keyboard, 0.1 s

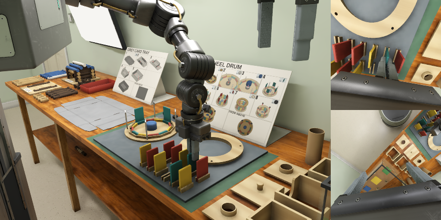R 174 81 468, 0 100 0, -10 0 99, 110. L 59 474 831, 0 100 0, 63 0 -78, 5. Base. Camera 552, -2 35 94, 100 6 0

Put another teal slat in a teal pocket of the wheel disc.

L> r18 w1 x5
